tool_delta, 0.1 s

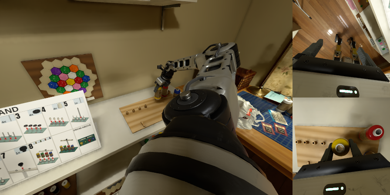R 85 408 674, -29 91 31, 72 0 70, 48. L -334 225 -98, 0 100 0, 41 0 91, 110. Base. Head -66 35. Camera 535, 0 58 81, 100 0 0

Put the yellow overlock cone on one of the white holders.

R505462468500500501496 L500500500 B500500500 E501500
